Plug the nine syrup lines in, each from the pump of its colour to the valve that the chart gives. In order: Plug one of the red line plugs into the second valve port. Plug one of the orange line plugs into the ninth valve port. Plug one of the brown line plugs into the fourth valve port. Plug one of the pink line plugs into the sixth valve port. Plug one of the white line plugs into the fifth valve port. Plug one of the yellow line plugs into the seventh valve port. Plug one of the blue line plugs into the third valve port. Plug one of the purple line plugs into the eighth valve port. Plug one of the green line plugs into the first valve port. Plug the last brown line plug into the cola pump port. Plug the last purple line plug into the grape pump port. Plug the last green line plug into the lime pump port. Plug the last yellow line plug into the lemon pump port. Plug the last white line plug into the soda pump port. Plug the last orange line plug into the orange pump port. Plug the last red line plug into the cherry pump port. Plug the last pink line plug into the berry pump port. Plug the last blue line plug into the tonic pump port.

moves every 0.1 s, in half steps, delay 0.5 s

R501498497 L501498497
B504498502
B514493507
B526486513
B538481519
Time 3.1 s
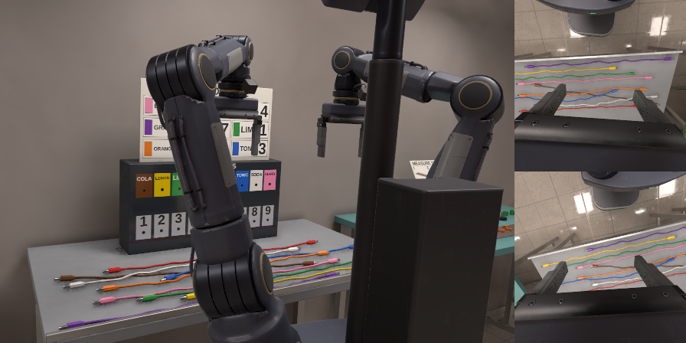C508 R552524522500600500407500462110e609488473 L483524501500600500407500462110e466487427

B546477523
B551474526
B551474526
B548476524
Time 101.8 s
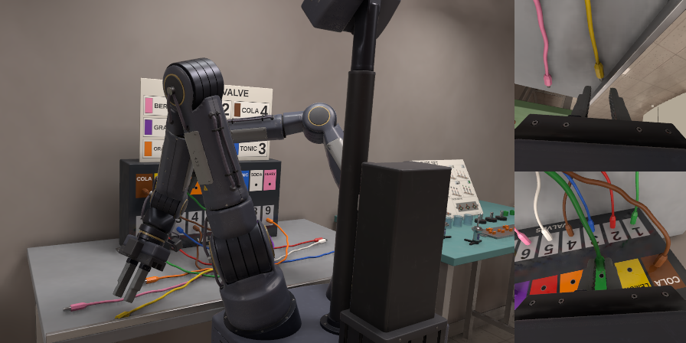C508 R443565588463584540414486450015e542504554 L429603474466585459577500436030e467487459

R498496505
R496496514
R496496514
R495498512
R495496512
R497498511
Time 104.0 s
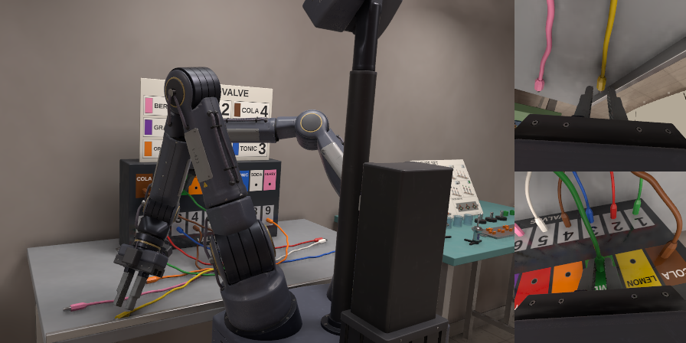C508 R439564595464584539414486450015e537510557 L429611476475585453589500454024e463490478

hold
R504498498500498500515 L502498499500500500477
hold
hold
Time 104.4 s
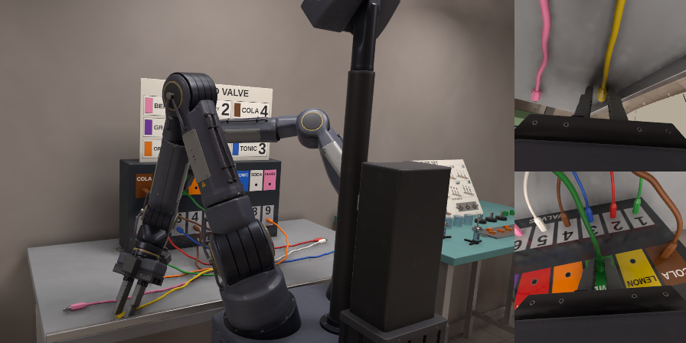C508 R439565595463583541414486450015e538508556 L428614476476585453589500454024e462491481

hold
R504498498
hold
R506496499 L501498502
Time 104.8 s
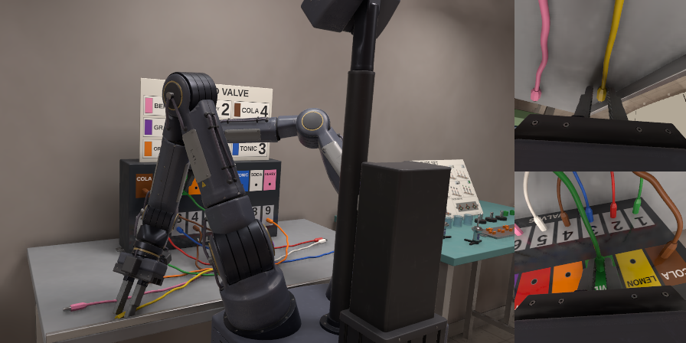C508 R439565595462583540415486450015e538508556 L428614476476585453589500454021e462491481

R520482496 L494488514500504500500
R538468495500502500500 L488476529500510500500
R565466503499508498500 L485470540501520502500
R589474513499516498500 L480466547501528502500
R604484524499524498500 L479462550500532500500
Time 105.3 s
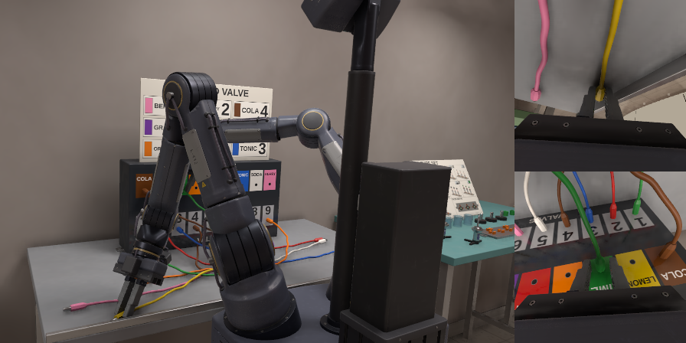C508 R440565595462583540415486449030e539508556 L428614476476585453589500454015e462491481

R607492531498530496500e563474495 L478462553500536500500
R612498535498534496500 L477462555500538500500
R608502535500532496500 L479462554500536500500
R611506538500532496500 L480460556500536500500
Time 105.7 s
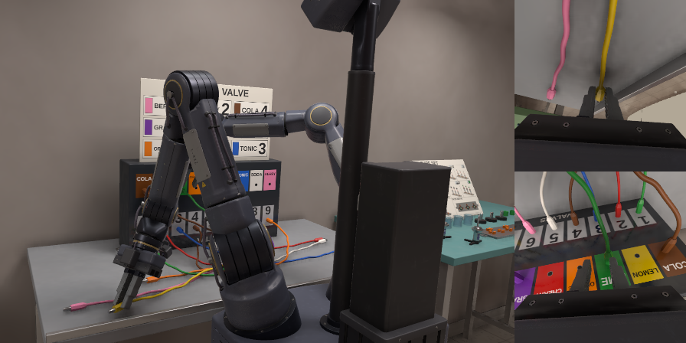C508 R450559595465584542413487453030e550501555 L425609483470585456583500444015e464490477

R608508537498532496500 L482462555501536502500
R609510539497532495500 L483460557501536502500
R604510537499532494500 L485460556500534500500
R607514538500532496500 L486460558500536500500
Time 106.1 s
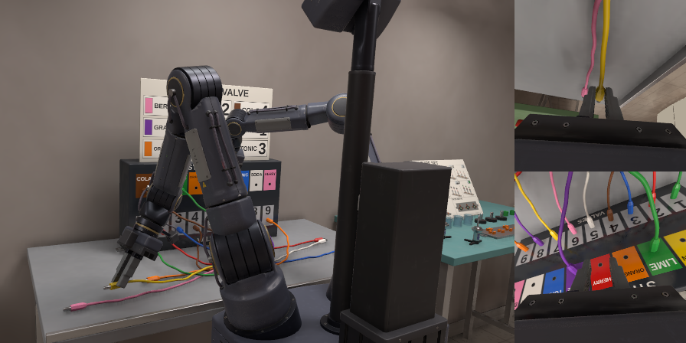C508 R473558603476585548404488474030e563495553 L420601495460585466565499424015e466488472

R606518536500532496500 L487462557500536500500
R606522536500534496500 L488460559501536502500
R602526534500532496500 L492460557501536502500
R604534533498532496500 L496460559502536499500
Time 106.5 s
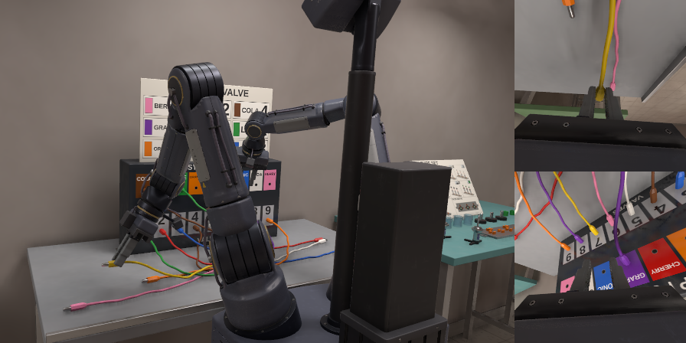C508 R497560612491586551400491498030e573492551 L415592507452585478542500409015e466488469

R598540531498532496500 L497460558502536499500
R598548529500532496500e511508517 L500460559500538500500
R590554524500532496500 L505462556500536500500
R587562522500532496500 L510462556500534500500
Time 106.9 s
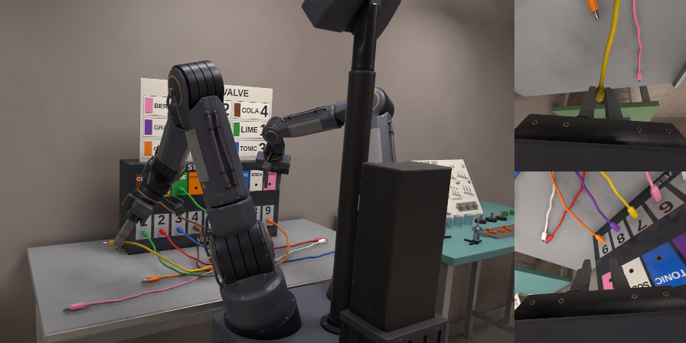C508 R519565621506586551403494523030e579491549 L412584520447585491516500401015e467487467

R581570520500532496500 L515460558500536500500
R567572511501528497500 L525464555502536499500
R559572509501526497500 L533464553502536499500
R546562505499522498500 L540468549500536500500
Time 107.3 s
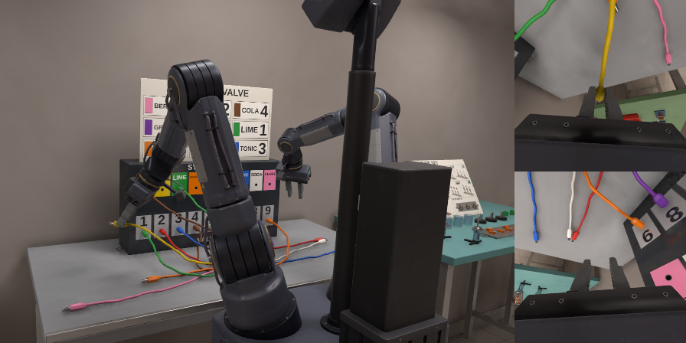C508 R541574628521586547411497545030e582493552 L411575533448585506488499401015e467487466

R530552502499516498500 L546474548500536500500
R521542500502510499500 L544478549502536499500
R515532499 L545480553502536499500
R508516498500500500500 L539486556500536500500
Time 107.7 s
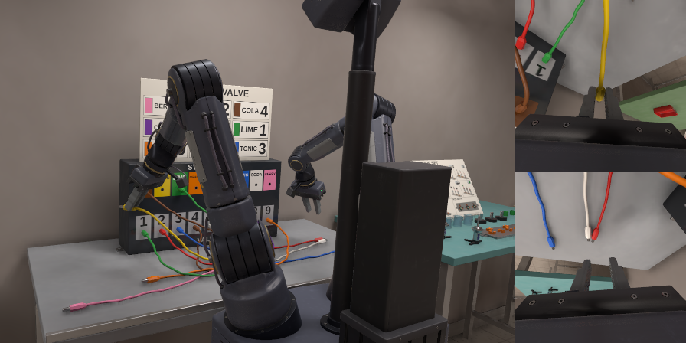C508 R557590632533585541424499564030e578497559 L415567546452585520461500408015e466487465

L535494556500536500500
L528502556502534499500
L519506551503528501500
L511510546501522502500
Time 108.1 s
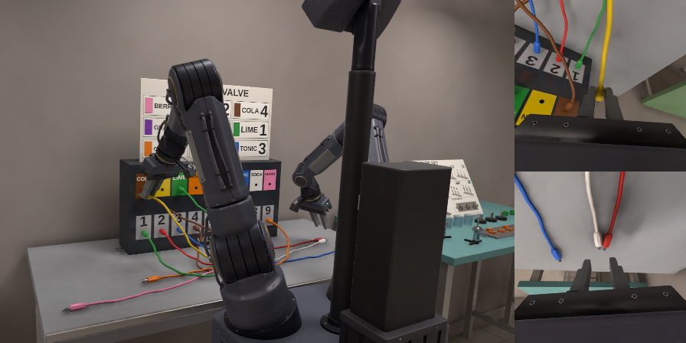C508 R563601633538585537431500572030e575500564 L424562558459585533437500422015e466487467

L506514537500516500500
L504516532
L499514523500504500500
L499506512
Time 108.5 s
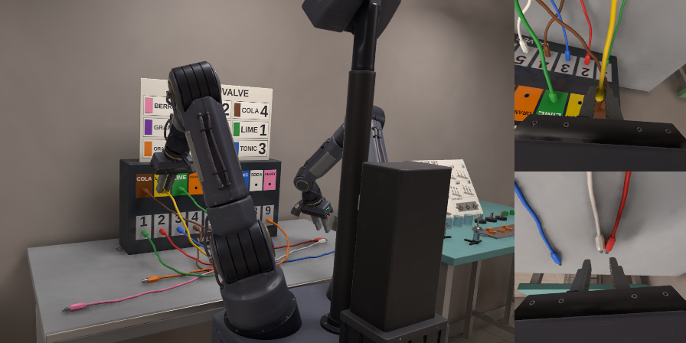C508 R564603633538585537431500572030e575500564 L431561569468585541421500439015e465488471

hold
hold
L501498497
hold
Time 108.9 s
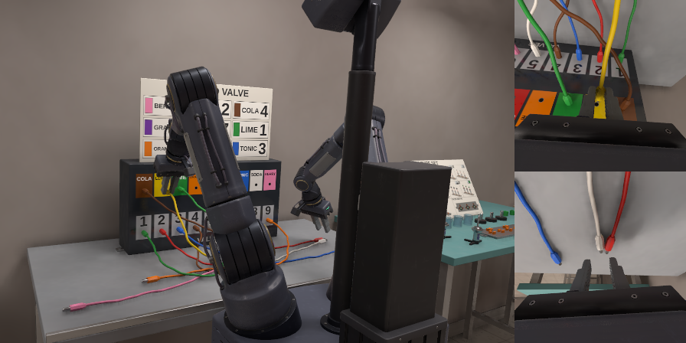C508 R564603633538585537431500572030e575500564 L432565579473585545414500449015e463491480

R499498498
hold
R499500498
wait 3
L495496503
L490494507
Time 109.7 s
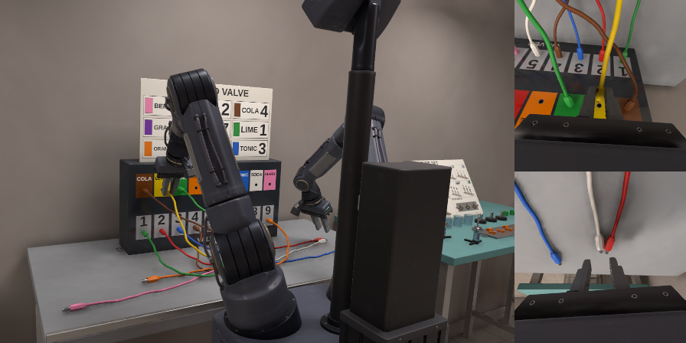C508 R564603633538585537431500572030e575500564 L432565580473585545414500450015e463491481

L490494510
L492496511
L494498510
L496500509
L497498506
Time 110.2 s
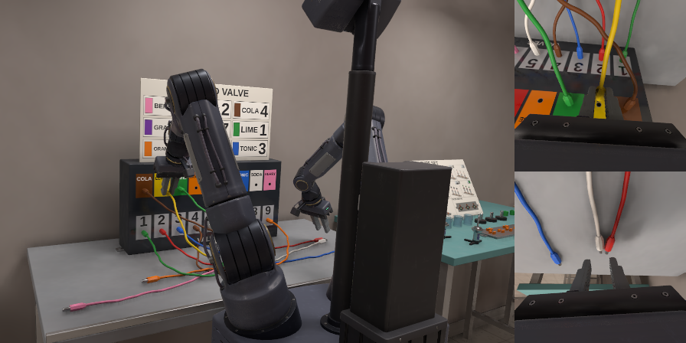C508 R564603633538585537431500572030e575500564 L431565581473585545414500450015e463491482

hold
R499498498
hold
R498498496500500500497
